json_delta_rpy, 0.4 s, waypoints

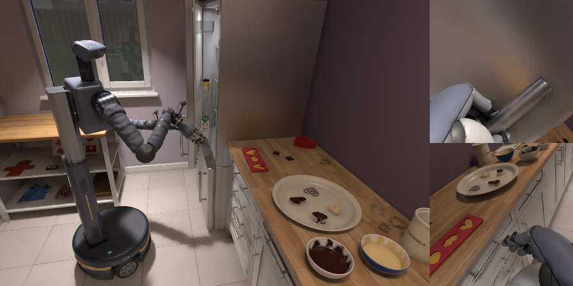R 495 -449 152, 76 -10 -64, -21 -97 -9, 96, tips 15 -12 123, 21 106 124, 4 106 125, -13 107 122, -28 104 102. L 563 -147 83, 43 -89 -14, -90 -43 -1, 0, tips 16 -46 120, 21 -52 124, 5 -46 121, -12 -52 119, -28 -62 110. Base. Camera -276 -1502 764, 57 68 -45, 78 -63 2

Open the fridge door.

{"right": {"position": {"x": -0.6, "y": 1.7, "z": 0.7}, "rotation": {"roll": -0.1, "pitch": 0.0, "yaw": 0.0}, "thumb": {"thumb_x": 0.0, "thumb_y": 0.1, "thumb_z": 0.0}, "index": {"index_x": 0.0, "index_y": -0.1, "index_z": 0.0}, "middle": {"middle_x": 0.0, "middle_y": -0.1, "middle_z": 0.0}, "ring": {"ring_x": 0.0, "ring_y": -0.1, "ring_z": 0.0}}, "left": {"position": {"x": -54.9, "y": 75.0, "z": -1.8}, "rotation": {"roll": -0.4, "pitch": 0.6, "yaw": 7.8}, "thumb": {"thumb_x": 7.4, "thumb_y": -36.7, "thumb_z": -25.5}, "index": {"index_x": -3.1, "index_y": 29.1, "index_z": -16.1}, "middle": {"middle_x": 0.7, "middle_y": 6.1, "middle_z": -3.0}, "ring": {"ring_x": -0.1, "ring_y": 2.5, "ring_z": -0.9}, "little": {"little_x": 0.9, "little_y": 7.3, "little_z": -1.8}}, "base": {"forward": -0.1, "left": 0.0, "turn_left": 0.0}}
